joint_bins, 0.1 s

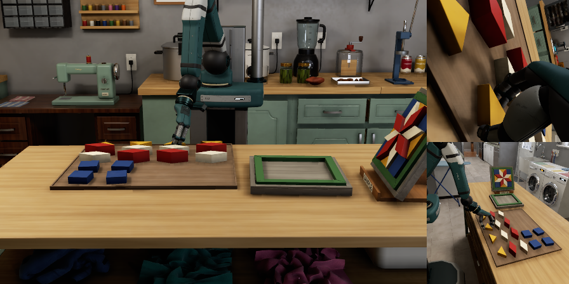R joints 14 27 142 -32 -38, 475 -112 28, 12 -41 -90, 96 27 0, 37, tips 15 20 124, 24 72 125, 7 72 125. Torso joints 653. Base. Camera 2130 186 506, -96 -9 -27, -9 100 -1

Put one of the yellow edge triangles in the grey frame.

128 125 128 131 128 58 128 128 128 128 128 128 128 128 128 128 128 128 128
